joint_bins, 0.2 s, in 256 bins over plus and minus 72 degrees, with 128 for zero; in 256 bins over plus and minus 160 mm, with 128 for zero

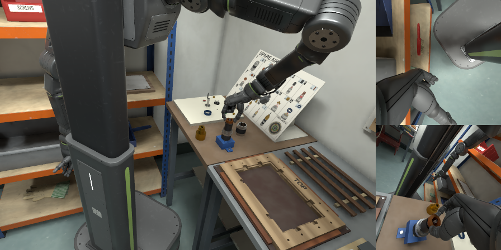R joints 37 87 -88 114 113 -44 -105, 231 -316 923, -1 0 -100, -29 96 1, 13, tips 13 22 104, 13 57 105, 6 38 53, -9 35 47, -18 35 43. L joints -25 9 -8 32 10 -25 10, -111 273 585, -81 -5 -58, -56 -18 81, 81, tips 13 10 103, 18 -89 104, 3 -90 105, -11 -90 102, -24 -88 86. Torso joints 886. Base. Camera -521 -512 1375, 75 37 -55, 49 -87 9

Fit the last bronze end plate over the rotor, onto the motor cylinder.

128 127 128 127 128 129 127 0 128 128 128 128 128 128 128 128 128 128 128 128 128 128 128 128 128 128 128 128 128 128 255 128 128 128 128 128 128 128 128 128 128 128 128 128 128 128 128 128 128 128
